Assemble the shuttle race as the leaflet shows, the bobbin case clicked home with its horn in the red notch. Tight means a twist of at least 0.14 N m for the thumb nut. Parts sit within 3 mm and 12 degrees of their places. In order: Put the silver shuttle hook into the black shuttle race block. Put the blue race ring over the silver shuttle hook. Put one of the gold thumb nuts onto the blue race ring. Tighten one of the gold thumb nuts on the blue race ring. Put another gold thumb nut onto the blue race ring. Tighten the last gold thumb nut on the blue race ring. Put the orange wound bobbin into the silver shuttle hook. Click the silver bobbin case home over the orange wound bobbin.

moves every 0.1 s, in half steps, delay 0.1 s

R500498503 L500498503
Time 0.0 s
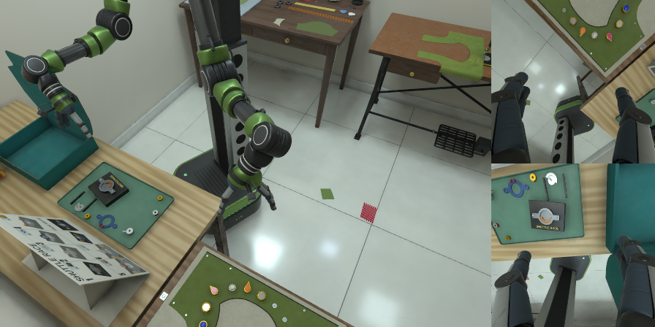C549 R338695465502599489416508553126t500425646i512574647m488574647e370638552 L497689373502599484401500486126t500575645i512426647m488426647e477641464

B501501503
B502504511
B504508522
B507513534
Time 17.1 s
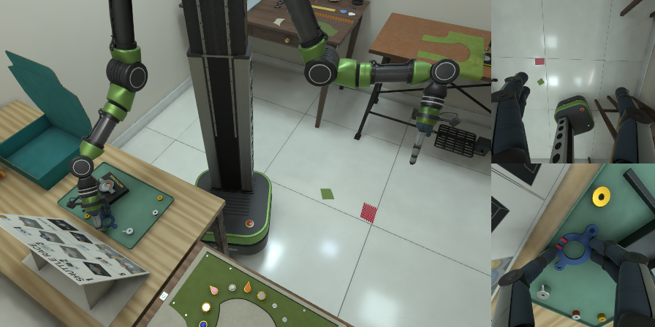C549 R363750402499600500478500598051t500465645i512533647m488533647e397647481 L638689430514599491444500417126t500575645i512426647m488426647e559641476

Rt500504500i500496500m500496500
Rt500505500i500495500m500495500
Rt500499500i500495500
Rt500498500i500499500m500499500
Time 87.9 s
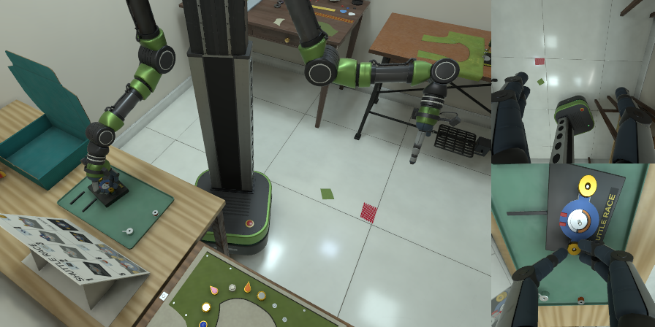C549 R363739430500600500545500589020t500481645i512518646m488518646e416649511 L638689430514599491444500417126t500575645i512426647m488426647e558641476

Rt500499500
hold
R499500502500498500500t500501500
R500500503500476500500
R500500503500450500500
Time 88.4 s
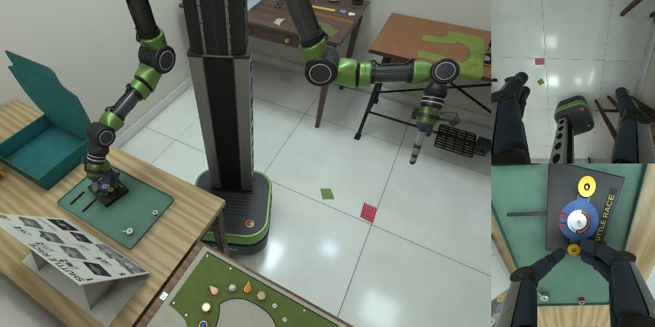C549 R363740430500600500543500590021t500480645i512519646m488519646e416649511 L639689430514599491444500417126t500575645i512426647m488426647e559641476

R497500503500426500500
R497500500498406499500
R496498499498386499500
R497498497498370499500
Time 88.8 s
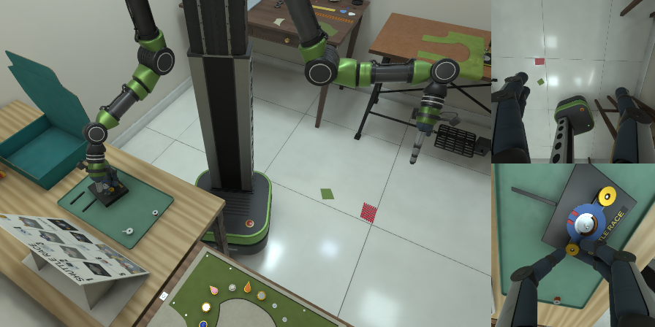C549 R363740431500600501495499600021t500480645i512519646m488519646e415650507 L639689430514599491444500417126t500575645i512426647m488426647e559641476

R497498497498360499500
R497498500498356499500
R497498500498356499500
R497500503501356498500
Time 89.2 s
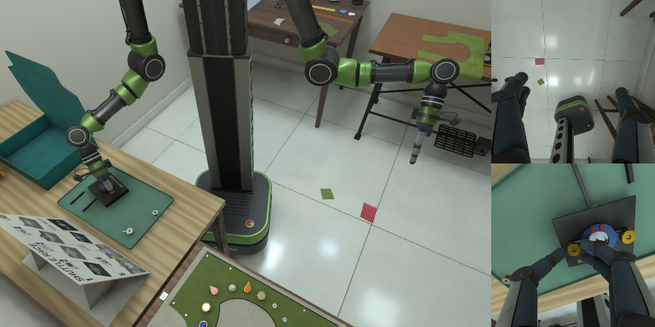C549 R363740430499600499424500565021t500480645i512519646m488519646e406650498 L638689430514599491444500417126t500575645i512426647m488426647e559641476

R497500503501358498500
R497500503503358500500
R499498502503358500500
R499498502503356500500
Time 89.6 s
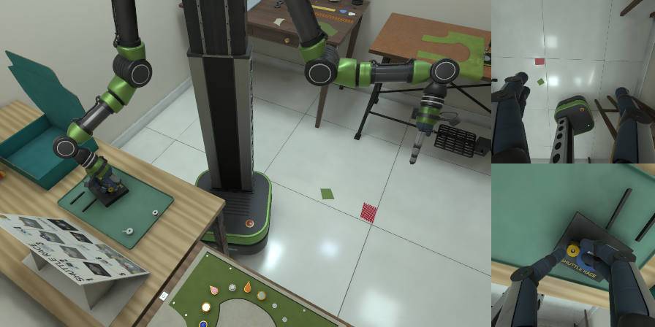C549 R363740431499600499401499487021t500480645i512519646m488519646e398648488 L638689430514599491444500417126t500575645i512426647m488426647e559641476

R499498502501356498500
R499498502501358498500
R500498500501358498500
R502500501502358501500
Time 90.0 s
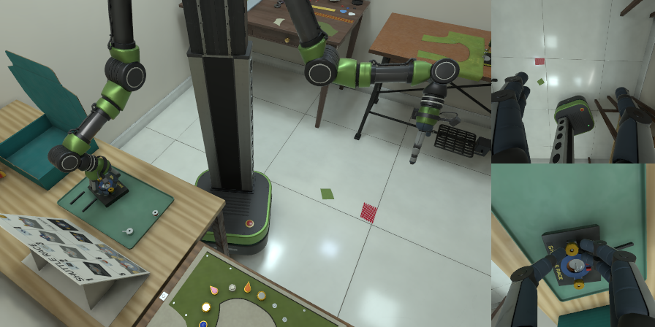C549 R363740430500600499443499418021t500480645i512519646m488519646e396647481 L638689430514599491444500417126t500575645i512426647m488426647e559641476

R500500503502358501500
R500500503502358501500
R499500504500358500500
R499498502500358500500
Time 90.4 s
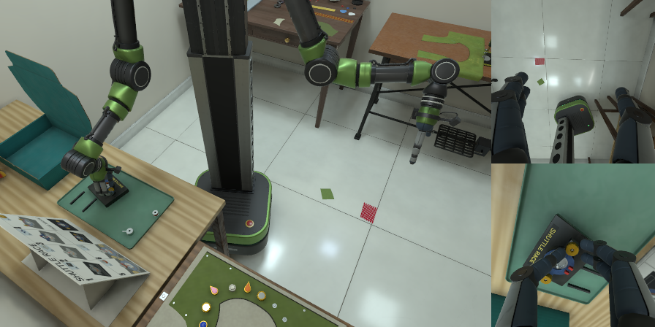C549 R363740430500600499522499402021t500480645i512519646m488519646e401648484 L638689430514599491444500417126t500575645i512426647m488426647e559641476

R499500504500358500500
R500498503502358501500
R499500504502358501500
R497500503500358500500
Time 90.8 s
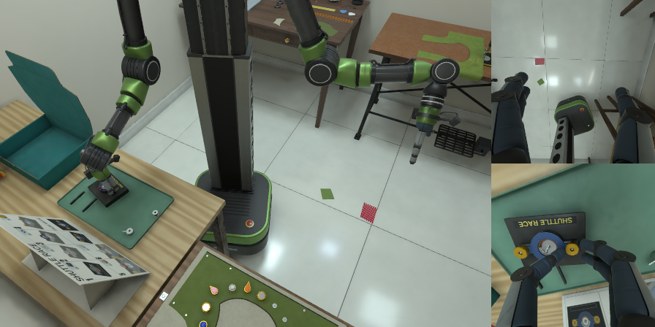C549 R363740430500600500587500451021t500480645i512519646m488519646e407650495 L638689430514599491444500417126t500575645i512426647m488426647e559641476

R497500503500358500500
R499500502499362502500
R500500503497372500500
R500500503498384499500t500503500i500497500m500497500
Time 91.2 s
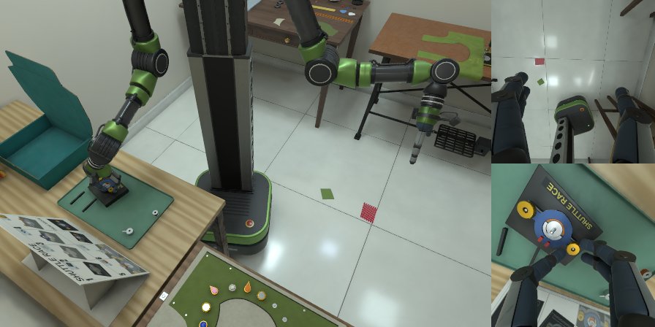C549 R363740430500600501596500529021t500480645i512519646m488519646e412650507 L638689430514599491444500417126t500575645i512426647m488426647e559641476

R497500503498398499500t500505500i500496500m500495500
R496500502497408500500t500505500i500496500
R496500502496432502500t500505500i500496500m500495500
Rt500499500i500496500m500495500
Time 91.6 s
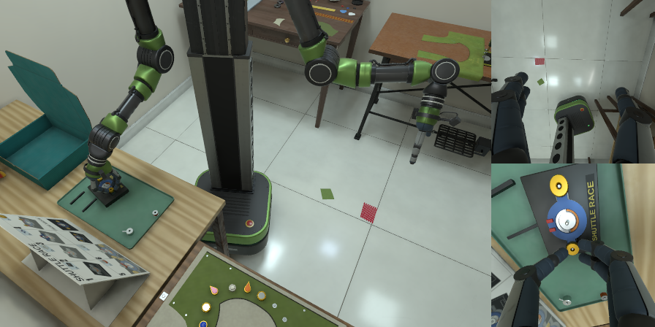C549 R363740430500600500566500575012t500485646i512515646m488514647e416649511 L639689430514599491444500417126t500575645i512426647m488426647e559641476

Ri500496500m500495500
R497500503500496500500i500496500m500495500
Rt500499500i500496500m500495500
Ri500495500m500495500
